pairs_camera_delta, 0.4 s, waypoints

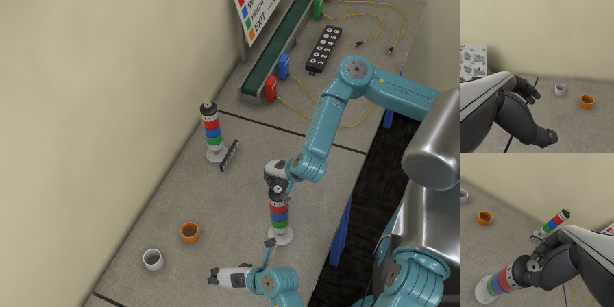R 136 99 1527, 10 61 79, -65 -56 51, 19, tips 15 28 125, 22 62 125, 4 62 124. L 4 306 1407, -1 5 100, 98 -19 2, 65, tips 15 -7 124, 21 -87 125, 4 -87 125. Base. Camera 1554, -10 -60 -79

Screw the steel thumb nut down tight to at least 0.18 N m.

R: position x=+1 y=-1 z=+1 rotation rx=+4.8 ry=+27.3 rz=+35.7 grip=-15 thumb thumb_x=+2 thumb_y=+7 thumb_z=-1 index index_x=-1 index_y=-3 index_z=-1 middle middle_x=+0 middle_y=-1 middle_z=+0 | L: position x=+0 y=+0 z=+1 rotation rx=+0.0 ry=+0.1 rz=+0.0 grip=-1 thumb thumb_x=+0 thumb_y=+1 thumb_z=+0 index index_x=+0 index_y=+0 index_z=+0 middle middle_x=+0 middle_y=+0 middle_z=+0 | base forward=+0 left=+0 turn_left=+0.0
